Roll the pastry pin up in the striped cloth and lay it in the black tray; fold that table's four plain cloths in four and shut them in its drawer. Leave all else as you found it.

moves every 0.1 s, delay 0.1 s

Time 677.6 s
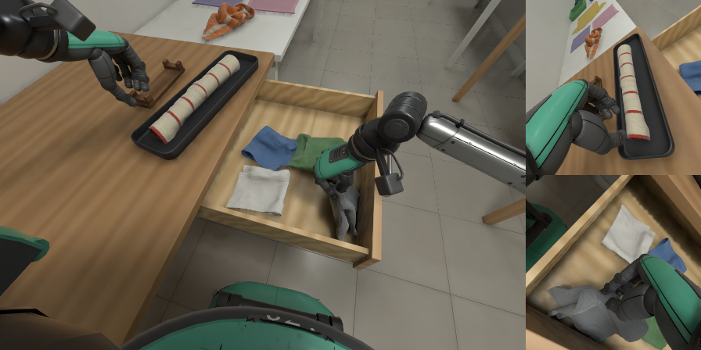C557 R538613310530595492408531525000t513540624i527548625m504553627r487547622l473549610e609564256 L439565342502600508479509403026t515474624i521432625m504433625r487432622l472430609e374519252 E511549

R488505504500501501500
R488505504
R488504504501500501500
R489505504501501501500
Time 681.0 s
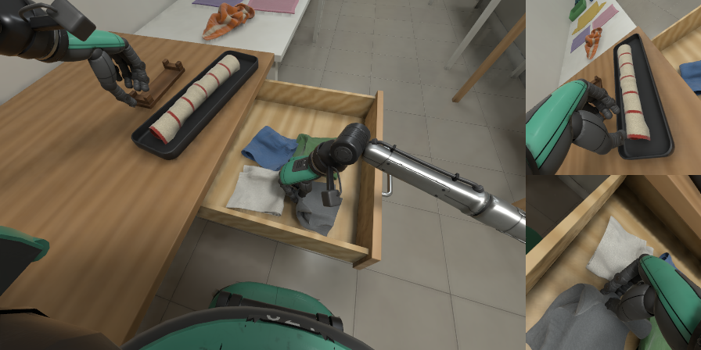C557 R519628316515599496406516530000t513540624i527548625m504553627r487547622l473549610e600574260 L439565342502600508479509403026t515474624i521432625m504433625r487432622l472430609e374519252 E511549

hold
hold
R500500500500500501500t504521491i493489495m500490495r500501500l499501500
R500500500500500502500t503509496i494499499m500499497r499508500l498508501
R500499500500499503500t502492500i495513500m500510499r500514501l498516501
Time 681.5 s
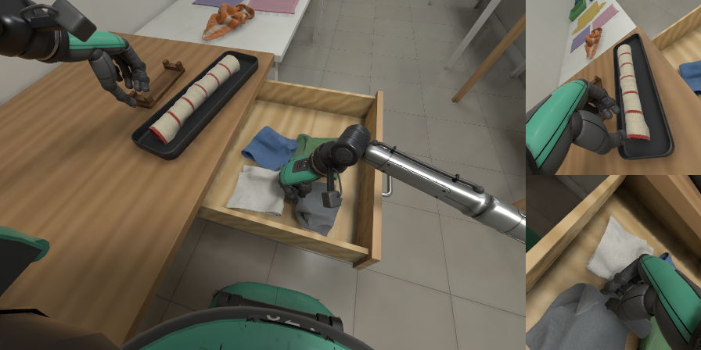C557 R519628316514599496406515530000t513540623i525549625m503553627r487548622l472550610e600574259 L439565342502600508479509403026t515474624i521432625m504433625r487432622l472430609e374519252 E511549

R500499500501499503500t502485501i498516500m501513499r500515500l500517500
R499499500501500503500t502483502i498518500m501514500r501510499l501512499
R499499500501500504500t500490501i499510500m500507500r500508499l501506499
R500499500501500503500t500497500i499503500l501503499
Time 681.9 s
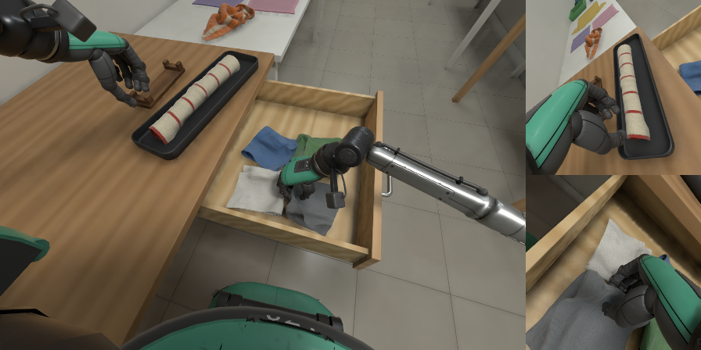C557 R519628316510599497405510529026t515526624i521568626m504567625r487564622l472568610e601574258 L439565342502600508479509403026t515474624i521432625m504433625r487432622l472430609e374519252 E511549

R500500500501500502500i500499500
R500500500
R500500500500500501500
hold
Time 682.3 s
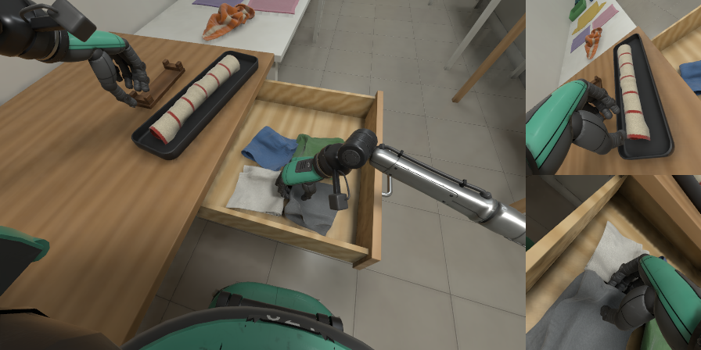C557 R519628316507600498405507529028t515525624i521568626m504568625r487568621l473570609e602574257 L439565342502600508479509403026t515474624i521432625m504433625r487432622l472430609e374519252 E511549

hold
R500498500
R499497500500500501500
R498496501501500502500
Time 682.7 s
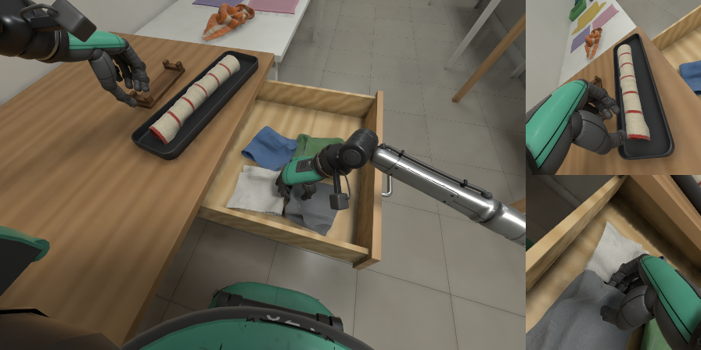C557 R518628316506600498405506530028t515525624i521568626m504568625r487568621l473570609e602574257 L439565342502600508479509403026t515474624i521432625m504433625r487432622l472430609e374519252 E511549

R497495501501500503500
R497494501501500504500
R497492501501500504500
R498491501501500504500
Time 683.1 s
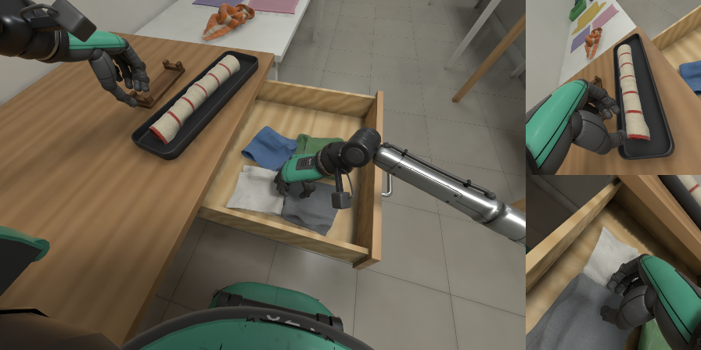C557 R517625317501600500404501530028t515525624i521568626m504568625r487568621l473570609e602574256 L439565342502600508479509403026t515474624i521432625m504433625r487432622l472430609e374519252 E511549

R499490501501500503500
R500489501501500503500
R500488501
R501488501
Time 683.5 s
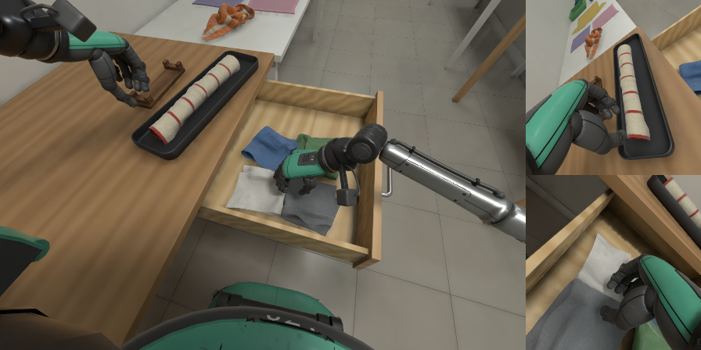C557 R517621317497600501405497530028t515525624i521568626m504568625r487568621l473570609e604574255 L439565342502600508479509403026t515474624i521432625m504433625r487432622l472430609e374519252 E511549

R501488500500500501500
R501489500
R501491500500500501500
R501493500500500501500
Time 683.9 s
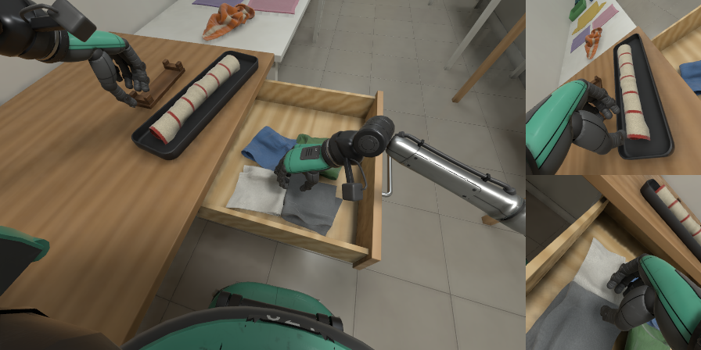C557 R517616318496600501405496530028t515525624i521568626m504568625r487568621l473570609e604572256 L439565342502600508479509403026t515474624i521432625m504433625r487432622l472430609e374519252 E511549

R501495500
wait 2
R500500500
hold
R500499500
R502496501
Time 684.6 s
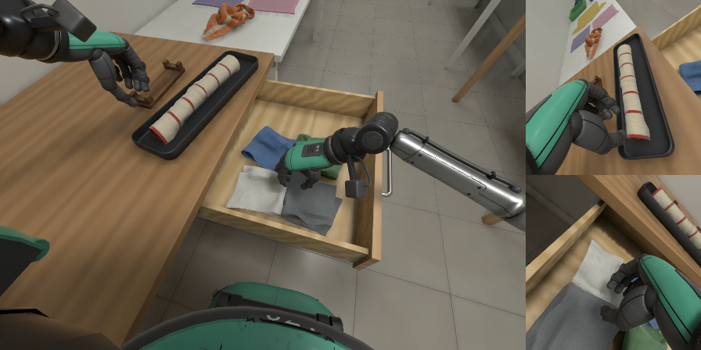C557 R517615318495600501405495530028t515525624i521568626m504568625r487568621l473570609e605572255 L439565342502600508479509403026t515474624i521432625m504433625r487432622l472430609e374519252 E511549

R504492501501500501500
R507487502
R509483503500501501500
R511477505500501501500
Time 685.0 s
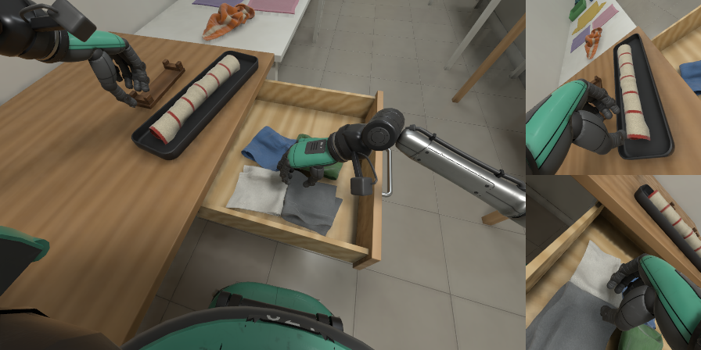C557 R519611318494600502405494530028t515525624i521568626m504568625r487568621l473570609e606570255 L439565342502600508479509403026t515474624i521432625m504433625r487432622l472430609e374519252 E511549

R513474505501501501500
R516472506501501502500
R519472507
R523474509500500502500
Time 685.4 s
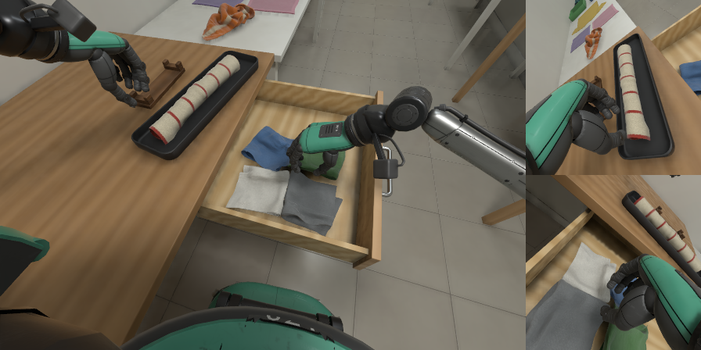C557 R525600321492600503405491531028t515525624i521568626m504568625r487568621l473570609e610566254 L439565342502600508479509403026t515474624i521432625m504433625r487432622l472430609e374519252 E511549

R526478511500500502500
R529481512500500502500
R529481512
R528482511501500501500e508488496
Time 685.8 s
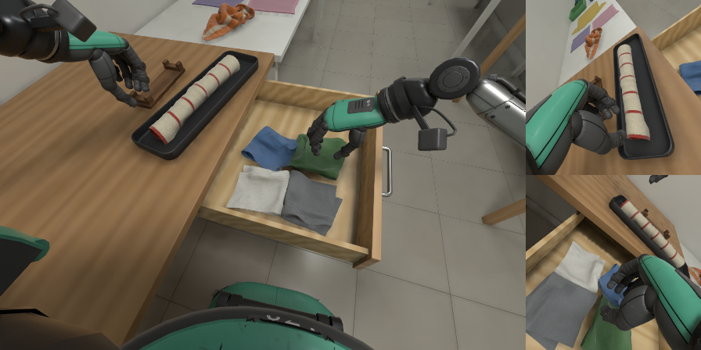C557 R536591325489599503406489531028t515525624i521568626m504568625r487568621l473570609e613562252 L439565342502600508479509403026t515474624i521432625m504433625r487432622l472430609e374519252 E511549

R525484510501500502500
R522487509
R518489507
R514491505
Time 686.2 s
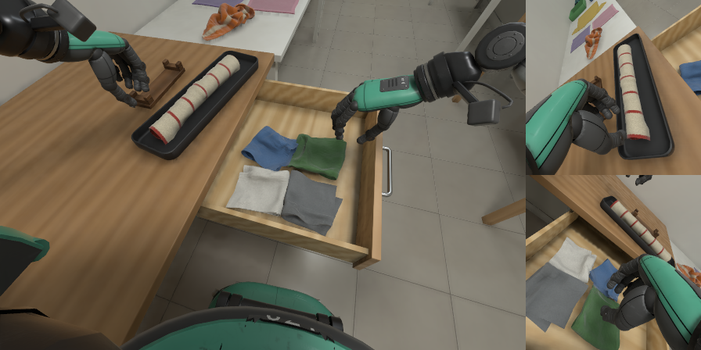C557 R546585329487599504406486531028t515525624i521568626m504568625r487568621l473570609e615558251 L439565342502600508479509403026t515474624i521432625m504433625r487432622l472430609e374519252 E511549

R509494504500500501500
R505497502
hold
hold
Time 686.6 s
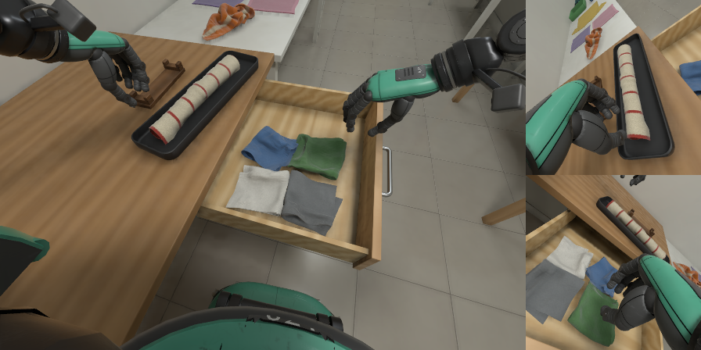C557 R550583330486599504406485531028t515525624i521568626m504568625r487568621l473570609e615558251 L439565342502600508479509403026t515474624i521432625m504433625r487432622l472430609e374519252 E511549

hold
R497501501501500499500t500505500i500494500m500495500r500495500l500495500
R493503502
R488506502501501499500i500493500m500495500r500495500l500495500
R485509503501501499500t500504500m500495500r500496500l500495500
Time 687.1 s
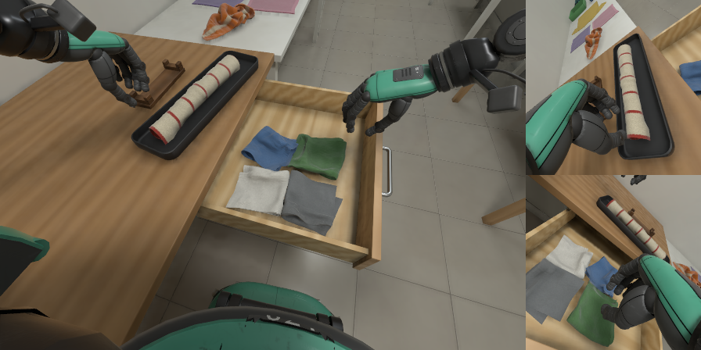C557 R548584331487599505406486531019t515529624i521563626m504564625r487564622l473566609e614559252 L439565342502600508479509403026t515474624i521432625m504433625r487432622l472430609e374519252 E511549

R481511504502501499500
R478512505503501499500t500503501
R475514506503501499500t500504499i500496499m500499499
R473515506503501499500t500501500i500499500m500499500
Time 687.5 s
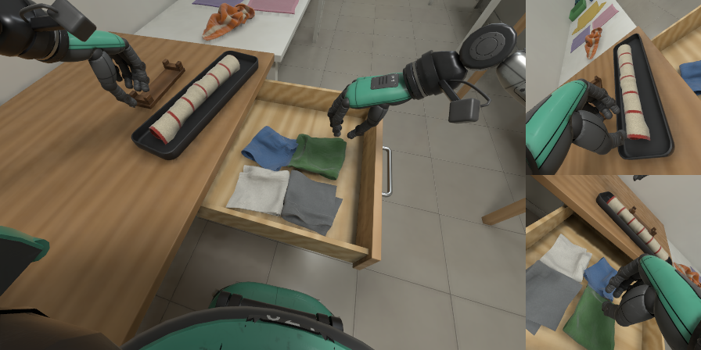C557 R540589333489599508406487532012t515533625i521560626m504560625r487560622l473562609e611562255 L439565342502600508479509403026t515474624i521432625m504433625r487432622l472430609e374519252 E511549

R472515506503501499500t500501500
R472516506503501498500
R473516506503501498500i500501500
R473515506504501499500
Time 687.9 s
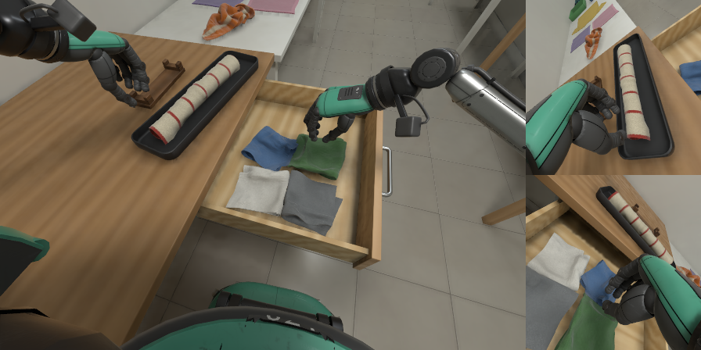C557 R528595336492599512406488533010t515534624i521559626m504559625r487560622l473562609e605565260 L439565342502600508479509403026t515474624i521432625m504433625r487432622l472430609e374519252 E511549

R474516506504501499500m500501500e487506511
R474517506503501498500e486505511
R476519506503501498500
R478521506503501499500
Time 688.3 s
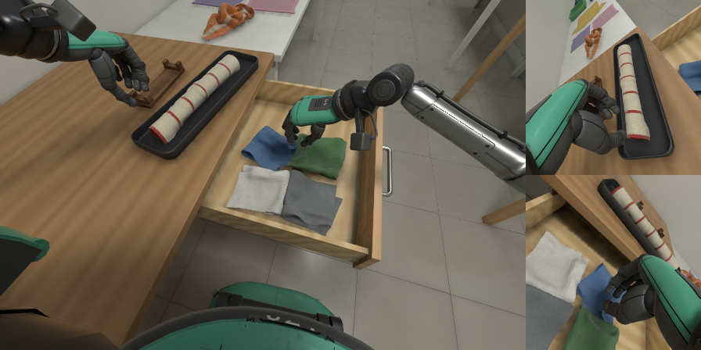C557 R517602339494598517406489533010t515534625i521560626m504560625r487560622l473562609e599568265 L439565342502600508479509403026t515474624i521432625m504433625r487432622l472430609e374519252 E511549

R481524505503500499500
R482525505503500499500
R484525504503501499500
R485523504502501499500
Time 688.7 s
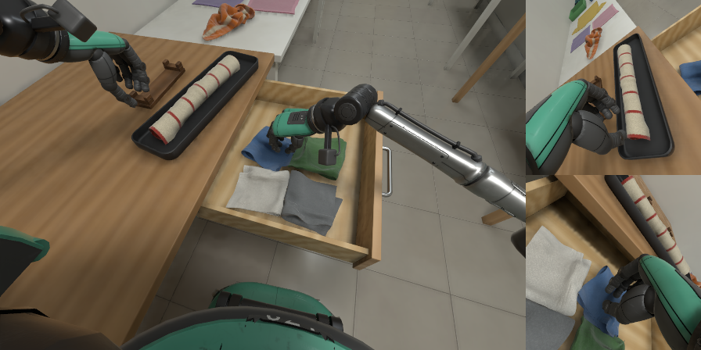C557 R509613342496598520406489534010t515534624i521560626m504560625r487560622l473562609e593573267 L439565342502600508479509403026t515474624i521432625m504433625r487432622l472430609e374519252 E511549

R487519504502501499500
R489515503
R492512502501500499500
R494509501501500499500
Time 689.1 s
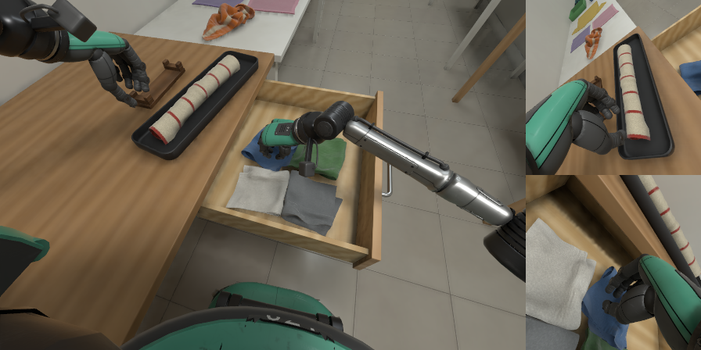C557 R504621343498597522407490535010t515534624i521560626m504560625r487560622l473562609e589576268 L439565342502600508479509403026t515474624i521432625m504433625r487432622l472430609e374519252 E511549

hold
hold
hold
hold
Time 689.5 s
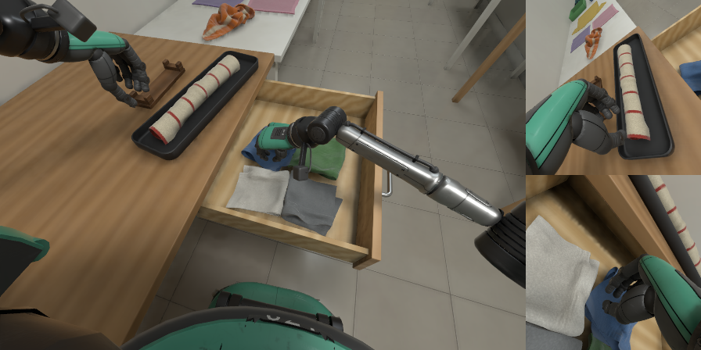C557 R503622344498597523407490535010t515534624i521560626m504560625r487560622l473562609e588576268 L439565342502600508479509403026t515474624i521432625m504433625r487432622l472430609e374520252 E511549

R500502501500500499500
R501505501500500498500
R501508500499501497500
R502510500498501496500
R502511500498501496500
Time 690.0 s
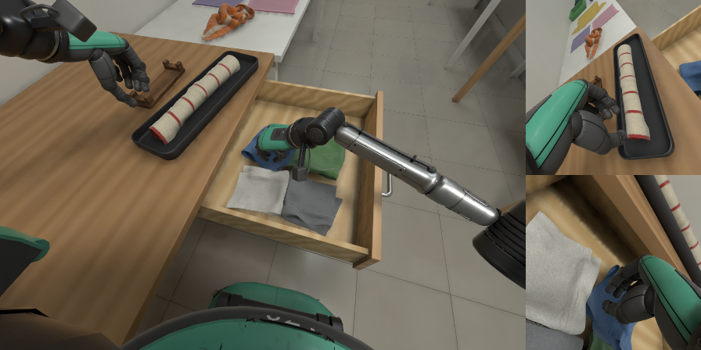C557 R504625344502598522407494535010t515534624i521560626m504560625r487560622l473562609e586576269 L439565342502600508479509403026t515474624i521432625m504433625r487432622l472430609e374519252 E511549

R502510501499501496500
R501508500499501497500
R500506500499500498500
hold
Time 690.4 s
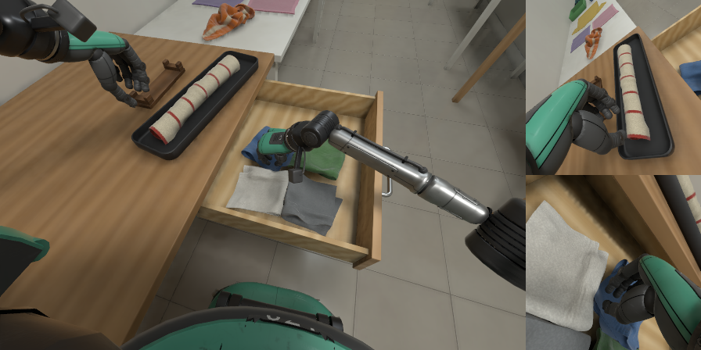C557 R505629344507598520407499537010t515534624i521560626m504560625r487560622l473562609e585577270 L439565342502600508479509403026t515474624i521432625m504433625r487432622l472430609e374519252 E511549

hold
R501500500
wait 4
R500501500
hold
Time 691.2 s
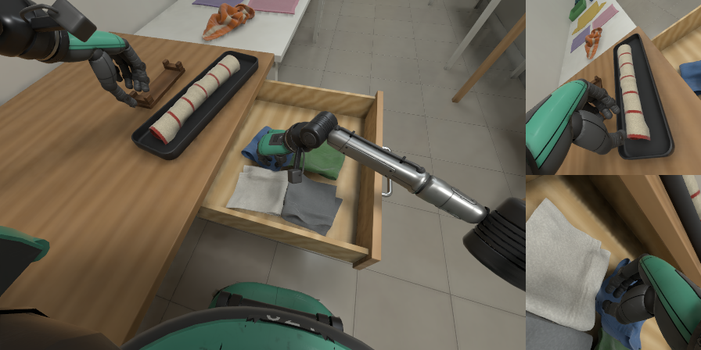C557 R505629344507598520407500536010t515534625i521560626m504560625r487560622l473562609e585577270 L439565342502600508479509403026t515474624i521432625m504433625r487432622l472430609e374519252 E511549

R500501499
R500501499
R500502500
hold
